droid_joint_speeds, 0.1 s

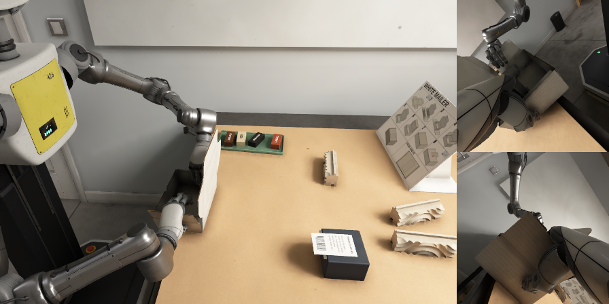R joints 12 38 -19 107 114 -57 -81, 515 -104 75, 20 71 -67, -8 70 71, 57, tips 12 13 134, 25 87 136, 7 87 136, -11 87 132. L joints 34 46 -47 112 78 -64 -49, 533 125 26, 13 -5 -99, 19 98 -2, 3, tips 17 -42 132, 22 -62 134, 6 -60 134, -12 -59 131. Torso joints 727. Base. Camera 737 -811 805, -9 82 -56, 100 9 -2

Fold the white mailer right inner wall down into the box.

[0.03, 0.00, -0.06, 0.05, -0.10, 0.05, 0.08, 0.47, 0.000, 0.000, 0.000, 0.000, 0.000, 0.000, 0.000, 0.000, 0.000, 0.000, 0.000, 0.000, 0.00, 0.00, 0.00, 0.00, 0.00, 0.00, 0.00, 1.00, 0.000, 0.000, 0.000, 0.000, 0.000, 0.000, 0.000, 0.000, 0.000, 0.000, 0.000, 0.000, 0.000, 0.000, 0.000, 0.00]
